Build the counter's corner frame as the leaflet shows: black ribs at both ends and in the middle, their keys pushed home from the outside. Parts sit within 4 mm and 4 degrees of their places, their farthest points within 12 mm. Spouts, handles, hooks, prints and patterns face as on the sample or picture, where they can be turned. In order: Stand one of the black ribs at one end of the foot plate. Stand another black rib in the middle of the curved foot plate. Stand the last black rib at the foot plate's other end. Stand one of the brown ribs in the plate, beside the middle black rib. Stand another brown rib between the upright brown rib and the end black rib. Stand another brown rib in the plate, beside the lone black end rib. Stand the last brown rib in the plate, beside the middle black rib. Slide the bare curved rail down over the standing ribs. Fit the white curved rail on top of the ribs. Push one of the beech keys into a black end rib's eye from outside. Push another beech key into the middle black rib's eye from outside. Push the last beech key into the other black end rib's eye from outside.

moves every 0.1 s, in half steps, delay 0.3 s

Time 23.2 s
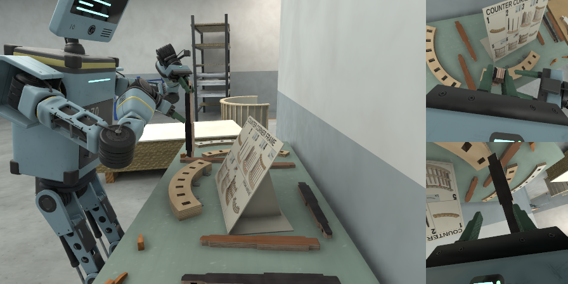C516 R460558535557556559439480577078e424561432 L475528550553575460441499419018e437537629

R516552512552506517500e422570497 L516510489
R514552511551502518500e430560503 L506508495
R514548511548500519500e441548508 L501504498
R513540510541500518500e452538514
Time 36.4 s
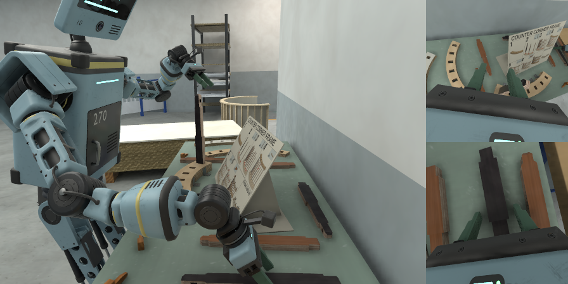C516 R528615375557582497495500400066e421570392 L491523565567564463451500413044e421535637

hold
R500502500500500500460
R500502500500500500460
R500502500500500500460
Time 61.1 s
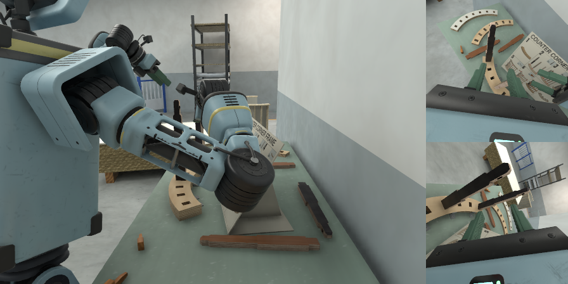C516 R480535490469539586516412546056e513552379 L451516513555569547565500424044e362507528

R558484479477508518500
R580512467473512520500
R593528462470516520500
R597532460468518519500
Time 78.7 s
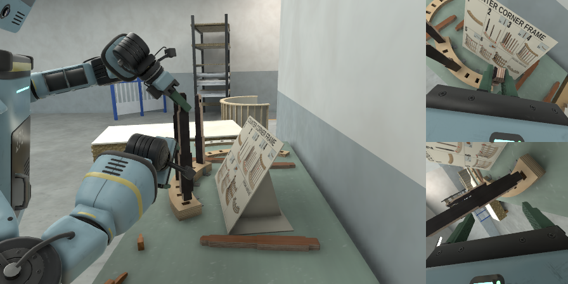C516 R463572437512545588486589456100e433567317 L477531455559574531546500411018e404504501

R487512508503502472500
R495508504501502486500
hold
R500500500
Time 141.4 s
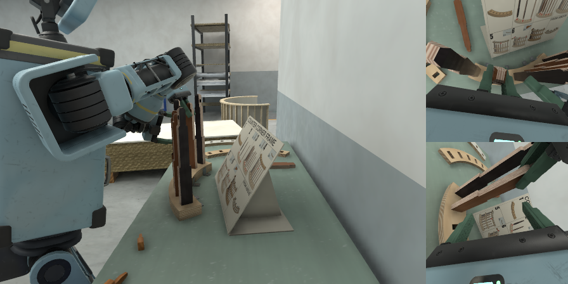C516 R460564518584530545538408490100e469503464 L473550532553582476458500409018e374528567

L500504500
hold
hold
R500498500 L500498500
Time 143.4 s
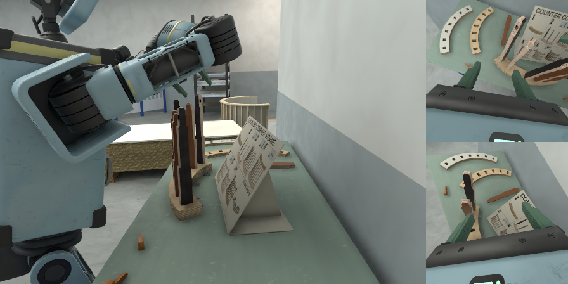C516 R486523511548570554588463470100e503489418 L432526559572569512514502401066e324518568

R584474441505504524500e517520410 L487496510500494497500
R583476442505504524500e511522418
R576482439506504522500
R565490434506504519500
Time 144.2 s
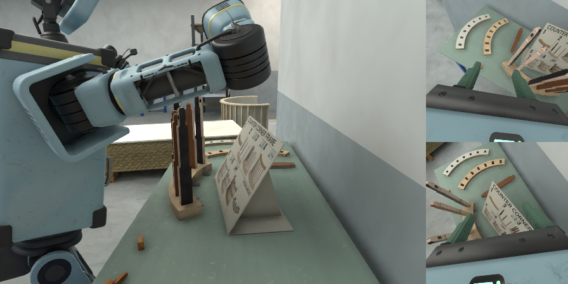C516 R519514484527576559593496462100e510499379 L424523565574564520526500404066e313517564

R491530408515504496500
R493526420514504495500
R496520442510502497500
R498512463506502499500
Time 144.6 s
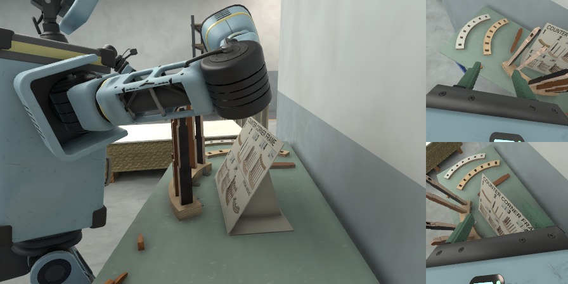C516 R519520463530568566591499459100e504509354 L424523565574564520526500403066e313517564

R499506484
R500502497500500500500
hold
hold
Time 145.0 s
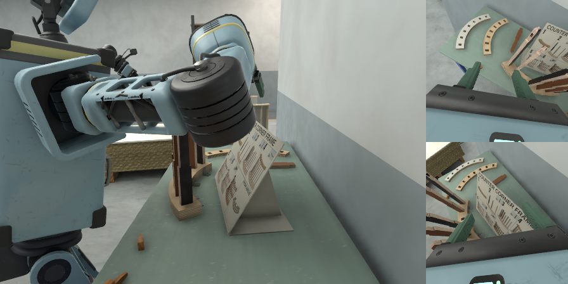C516 R518523454532564569591500458100e497513343 L424523565574564520526500404066e313517564

hold
B500502495
B501506487
B503510477
B504513468
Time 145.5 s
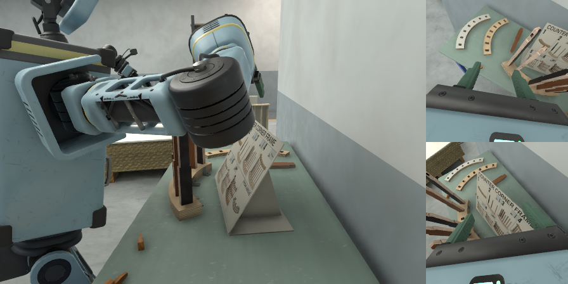C516 R518523454532564569591500458100e497513342 L425523565574564520526500403066e314517565

B505517460
B505521452
B506523445
R499500502 B508526439
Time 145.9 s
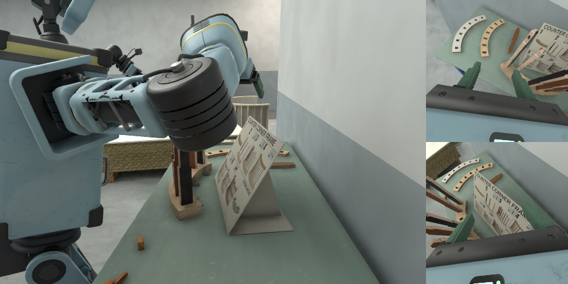C516 R517523448538564567587500451100e485513338 L433523566575564514518500402066e324517576

B509528433
B509530428
B510532424
B510533422
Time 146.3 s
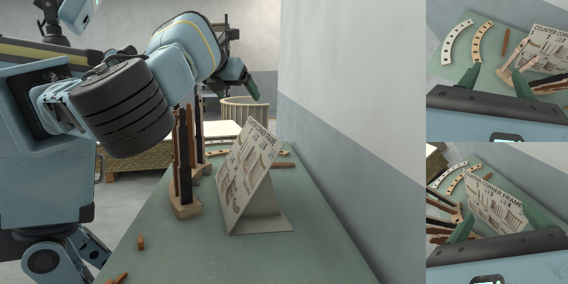C516 R513523437547564560579500438100e468513333 L447523566577564503504500400066e339517591

B510533421
B510533420
B510533421
B510532423
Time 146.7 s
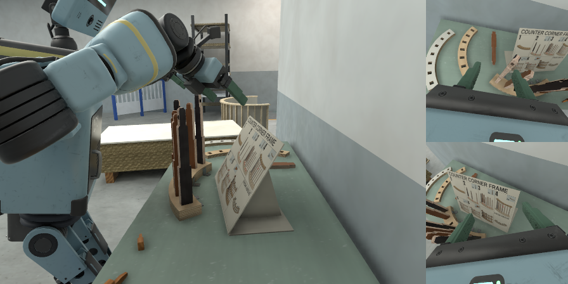C516 R504523421560564548562500422100e436513331 L470523563575564485481500402066e370517611

B510531426
B509530429
B508528434
B508525440
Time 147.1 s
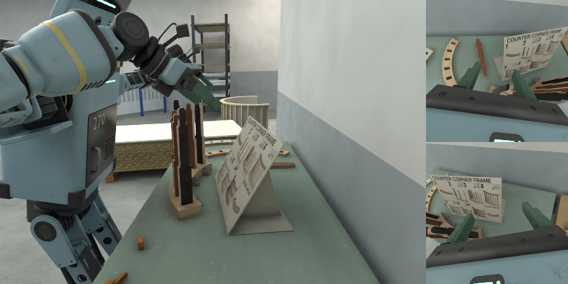C516 R490523406571564530539500408100e396513339 L495523552568564465455500411066e417517626

B507522447
B505519454
B504516462
B503513471
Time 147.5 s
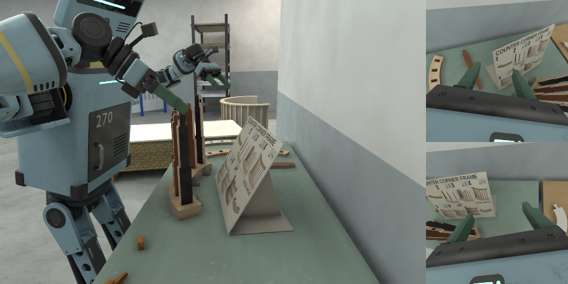C516 R477523398575564515520500402100e373513350 L511523540560564453438500421066e447517628

B502509480
B501504489
hold
hold
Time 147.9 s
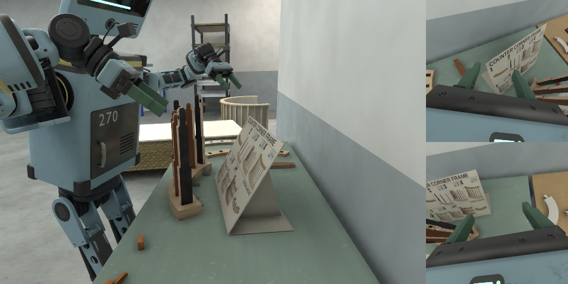C516 R470523395576564507510500400100e363513357 L518523532555564446430500429066e463517627

hold
hold
hold
hold
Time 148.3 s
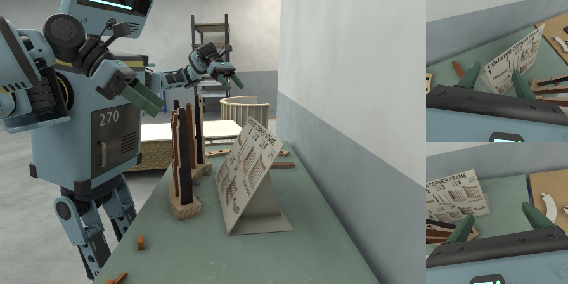C516 R469523394576564506508500400100e362513357 L519523530554564446429500429066e463517627

hold
L502512504502498501500
L507528510500496503500
L511552518501492506500
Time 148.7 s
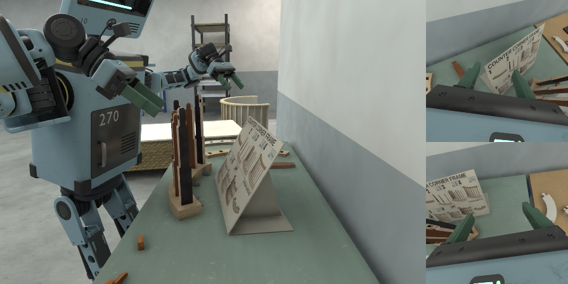C516 R469523394576564506508500400100e362513357 L519523531554564446429500429066e463517627

L515574526502486507500
L519590534504480508500
L523596540504474511500
L525598544505470514500
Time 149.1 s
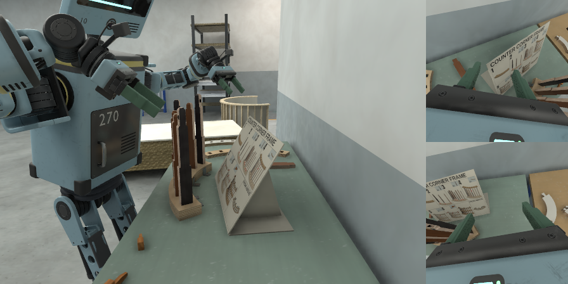C516 R469523394576564506508500400100e362513358 L521532534555566449433499426066e460519629

L527600548506466515500
L527598548508464513500
L528598543507464510500
L529598534506466509500
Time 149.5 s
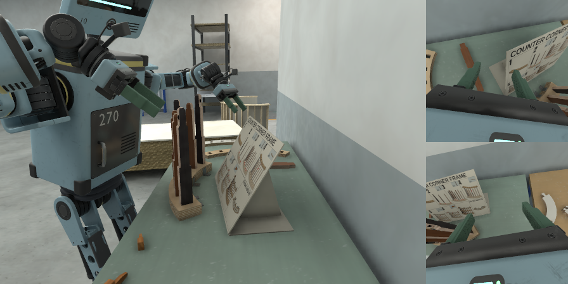C516 R469523394576564506508500400100e362513358 L526553543557573463450496414066e458521630

L535598524504468508500
L540598513505470506500e541536466
L542596501506474505500
L541586496505478504500
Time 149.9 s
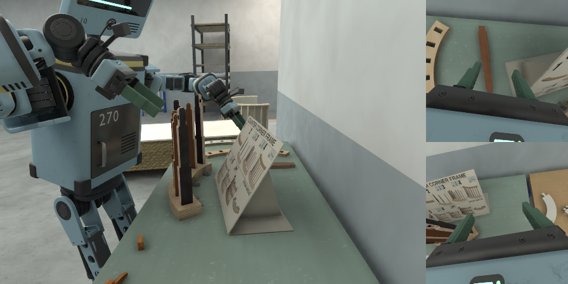C516 R469523394576564506508500400100e362513358 L533575551558579482474496403066e463528627

L535580496503480502500
L527558498502484501500
L516536499502490501500
L507514500
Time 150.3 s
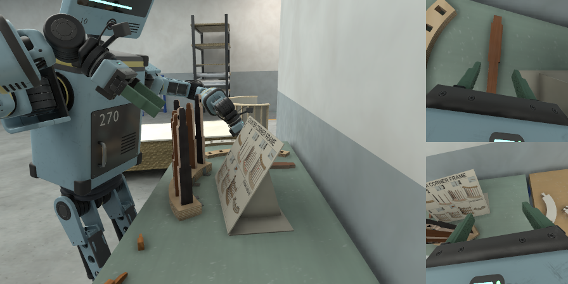C516 R469523394576564506508500400100e362513357 L542595552557582495493499400066e471537618

hold
hold
L506506499
L512516501
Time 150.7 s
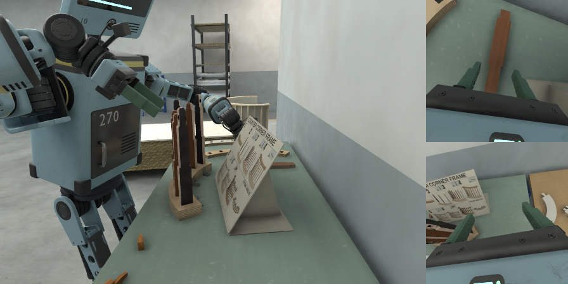C516 R469523394576564506508500400100e362513357 L545602552557582500500500400066e473540615

L519528502
L526534499
L527536500
L524534501
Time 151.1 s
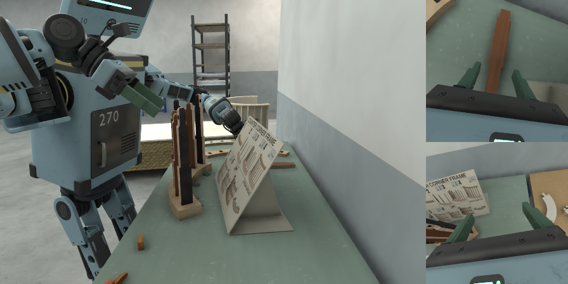C516 R469523394576564506508500400100e362513357 L547605552557582500500500400066e474541613

L520530500
L517524500e509506484
L513516500
L508510499
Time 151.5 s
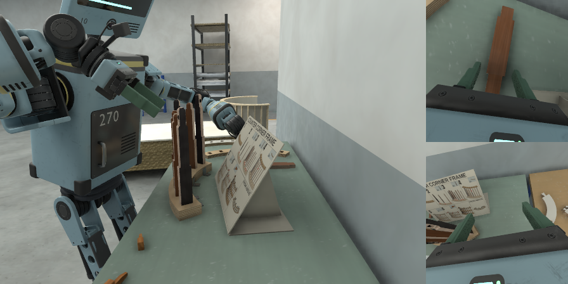C516 R469523394576564506508500400100e362513357 L552611552557582500500500400066e475544610

hold
hold
L500502500500498500460
L500502500500498500460
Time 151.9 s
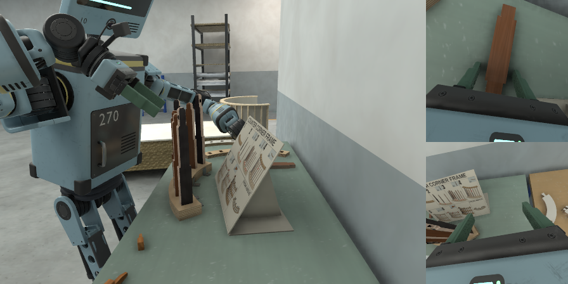C516 R469523394576564506508500400100e362513358 L555615552557582500500500400066e477546608

L502502501500500500460
L502502501500500500460
L500502503500500500490
L500502503500500500490
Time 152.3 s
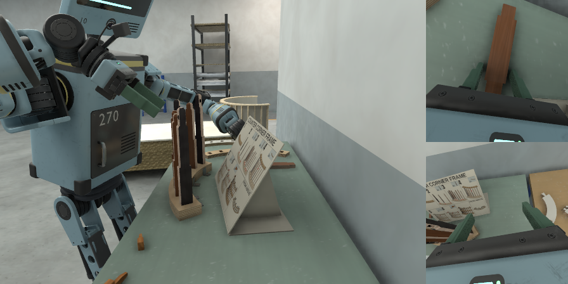C516 R469523394576564506508500400100e362513358 L555615552557582500501500400047e477546608

L500502503500500500490
L499498502
L499490502
L497474500
L496462499
L493462500
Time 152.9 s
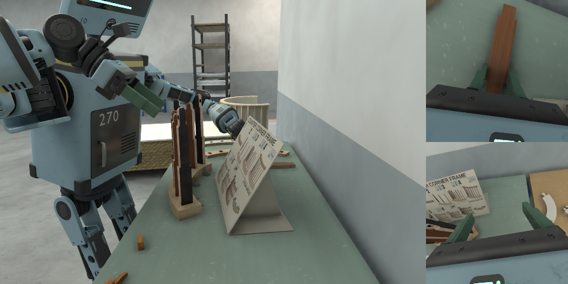C516 R469523394576564506508500400100e362513358 L555615552557582500500500400039e477545608

L493464500
L496472499
L497482500
L499490502
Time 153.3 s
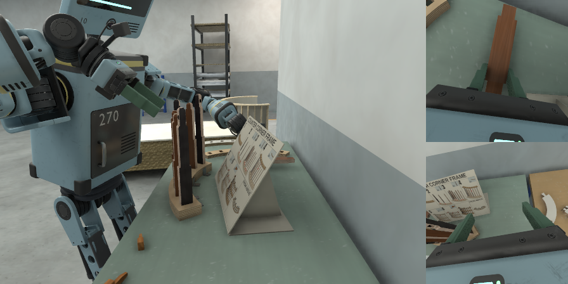C516 R469523394576564506508500400100e362513358 L553607552557582500500500400039e476542611

L500496500
hold
hold
hold
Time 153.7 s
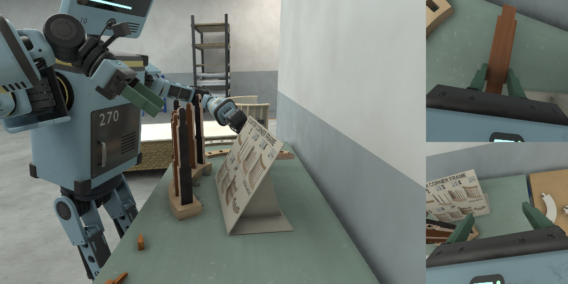C516 R469523394576564506508500400100e362513358 L553604552557582500500500400039e476541611

hold
B497499503
B489498513
B477496526
B465493539
B455491550
B447489559
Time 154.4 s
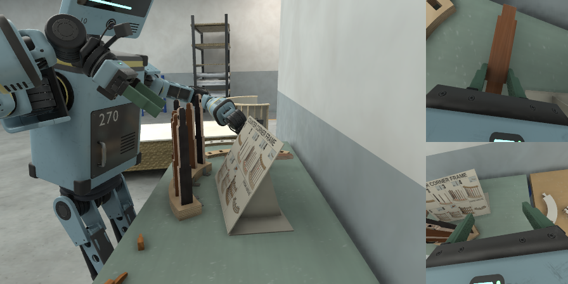C516 R470524397576565508511500401100e363513357 L549605557557582502503500400039e467541615

B442488565
B439487568
B438486570
B440486568
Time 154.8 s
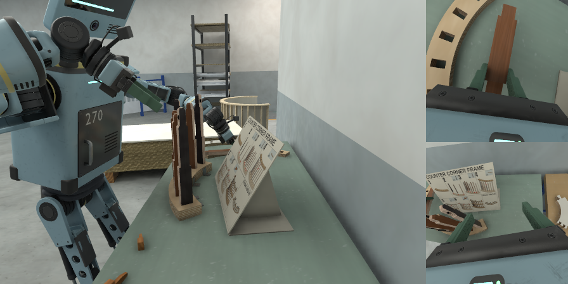C516 R463523414574565520527500404100e365513357 L516604584556582511519500402039e423541629

B445487563
B451489555
B460492545
B471495533
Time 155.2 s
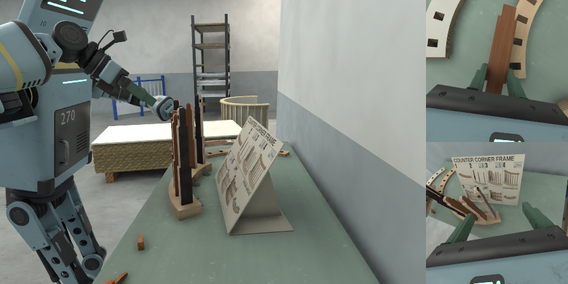C516 R453523431569564534544500410100e368513358 L474604609553582521537500407039e381541635

B483497520
B494499508
hold
hold
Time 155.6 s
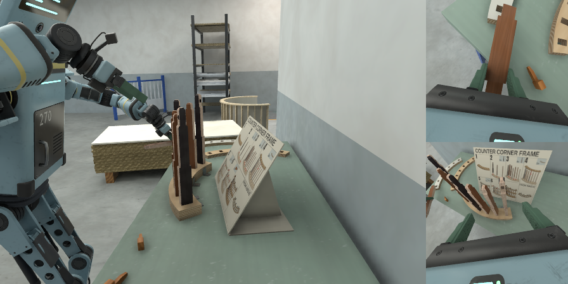C516 R444523443563564543557500418100e370513358 L439604622550582528550500413039e343541635

hold
hold
hold
hold
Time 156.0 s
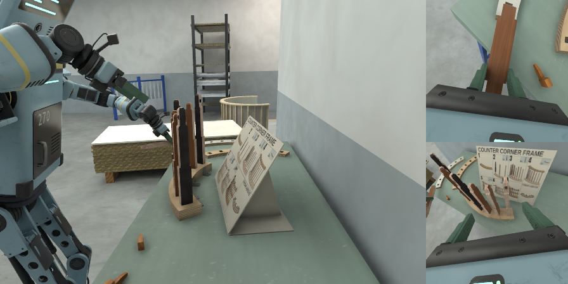C516 R445523445562565544558500418100e371513358 L437605623549582529551500414039e340541635

hold
hold
hold
R502498511500500497500 L501494488494498501500
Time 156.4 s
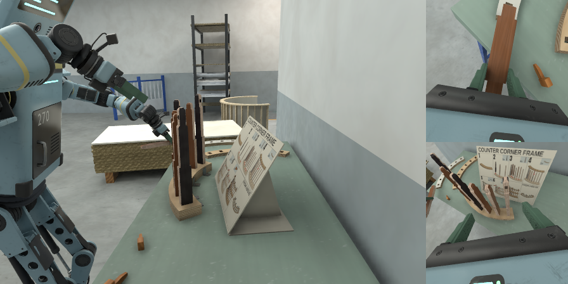C516 R444523444563564544558500418100e370513358 L436604623549582529551500414039e340541635

R504496525498498493460 L506486475489494502500
R507492548496498489460 L513476452480490503500
R508490569498500486460 L516468432472486507500
R507490588504504485500 L520460417466482509500
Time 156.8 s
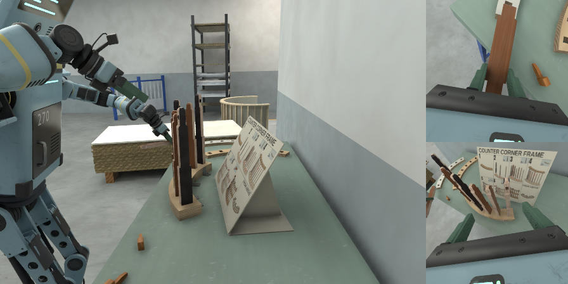C516 R444523446563564544558499419100e371512359 L436603621549583527552498415039e340541635

R505488596511508486500 L522456411463478510500
R502488601518510489500e578484563 L522452407462478511500
R498488603525512494466 L522452404462478514500e556494469
R498488603529514494500 L522452404464478515500e558494466
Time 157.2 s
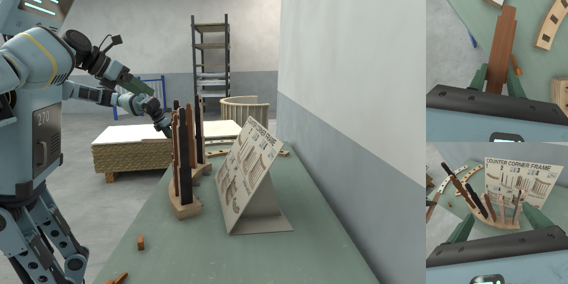C516 R446520465571555543555494417090e387510369 L441595603541591511564480426039e349542631

R496488602529514494500 L522450407465476516500e556496462
R498492603528512496500 L521458406466476519500e557500458
R498486603531512496500 L524448405466476519500
R496492599530512497500 L520452407468476523500
